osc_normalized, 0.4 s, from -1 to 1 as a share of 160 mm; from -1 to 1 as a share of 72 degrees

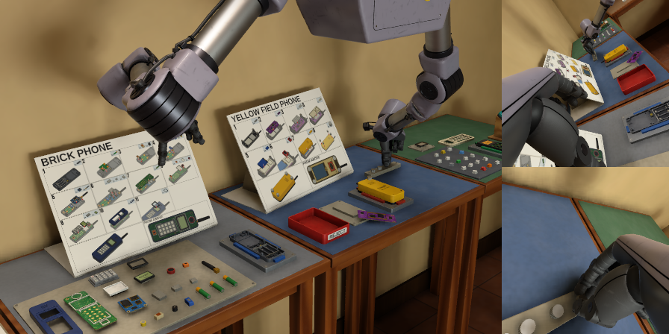R 386 -546 30, 0 0 -100, 63 -78 0, 5, tips 14 35 124, 21 54 125, 5 56 125, -12 43 56, -28 40 51. L 320 281 293, 0 -17 -98, -18 97 -17, 96, tips 15 12 123, 26 -105 124, 5 -106 125, -16 -106 122, -40 -102 103. Base. Camera -834 987 767, 73 -58 -36, -63 -78 -3

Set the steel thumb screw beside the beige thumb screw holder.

[-0.012, 0.009, -0.006, 0.000, 0.000, 0.000, 1.00, 0.008, 0.004, 0.000, 0.000, 0.000, 0.000, 0.000, 0.000, 0.000, 0.000, 0.000, 0.000, 0.000, 0.000, 0.000, 0.000, 0.000, 0.000, 0.000, 0.000, 0.000, -1.00, 0.000, 0.000, 0.000, 0.000, 0.000, 0.000, 0.000, 0.000, 0.000, 0.000, 0.000, 0.000, 0.000, 0.000, 0.000, 0.000, 0.000, 0.000]
